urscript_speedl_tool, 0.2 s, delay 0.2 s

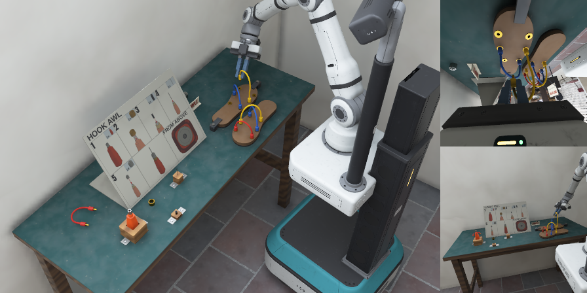R 54 1356 1628, -24 72 -66, 92 -5 -39, 11. Base. Camera 1486, -1 73 68, 100 2 0

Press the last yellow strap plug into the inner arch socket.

speedl(in_tool([-0.036, -0.032, 0.034, -0.31, 0.14, -0.63]), a=5)
rq_move(254)
set_base([0.000, 0.000, 0.00])
